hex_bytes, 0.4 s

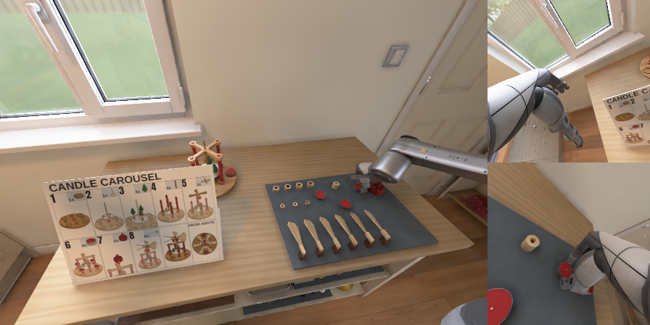R 476 577 513, 21 98 -1, 17 -2 99, 19, tips 14 25 134, 16 74 135, 7 47 76, -10 43 68. L -539 162 234, 1 100 0, 41 0 -91, 104, tips 9 10 133, 25 -112 135, 6 -113 135, -11 -113 131. Base. Camera 1389, 0 66 75, 100 0 0

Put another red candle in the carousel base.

83882D60D80A800836F5A8008008008008008008018007CB80080D7CF800800800800800800000800800800800800800800800800800800800800800800
